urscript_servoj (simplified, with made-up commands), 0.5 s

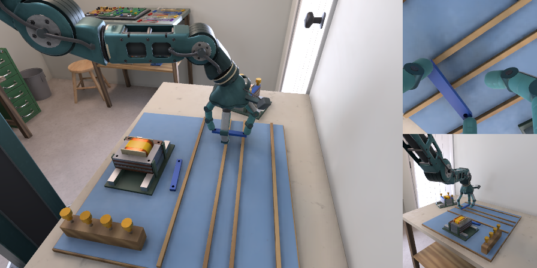R joints -20 36 51 4 -48 167, 601 182 62, 1 -9 -100, -86 -50 3, 75, tips 0 -54 152, 24 14 149, -48 28 152. Torso joints 767. Base. Camera 665 -288 455, -21 74 -64, 97 25 -3
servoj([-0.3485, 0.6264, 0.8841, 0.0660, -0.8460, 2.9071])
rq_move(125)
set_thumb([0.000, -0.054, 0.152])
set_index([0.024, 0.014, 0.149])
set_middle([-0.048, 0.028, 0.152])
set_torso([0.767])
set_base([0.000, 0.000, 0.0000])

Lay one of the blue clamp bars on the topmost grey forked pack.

servoj([-0.3470, 0.6079, 0.9490, 0.0648, -0.8933, 2.9095])
rq_move(151)
set_thumb([0.000, -0.033, 0.149])
set_middle([-0.022, 0.011, 0.147])
set_base([0.000, 0.000, 0.0001])
